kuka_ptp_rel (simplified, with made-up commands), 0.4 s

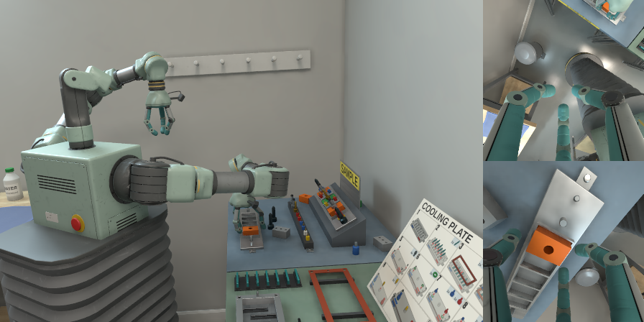R joints 77 34 -85 90 -134 106 81, 533 -185 897, -1 1 -100, -52 86 1, 72, tips 0 -76 147, 24 14 147, -24 14 147. L joints 125 23 -88 89 -106 132 -67, 443 89 1271, 0 0 -100, 0 -100 0, 29, tips 0 23 147, 19 -11 146, -19 -11 146. Torso joints 400. Base. Camera -638 -880 1502, 84 49 -25, 49 -87 -6

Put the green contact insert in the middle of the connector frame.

R: PTP_REL {A1 7.82, A2 5.76, A3 1.07, A4 7.05, A5 3.28, A6 7.64, A7 0.43}
R: GRIP(72.1)
L: GRIP(29.7)
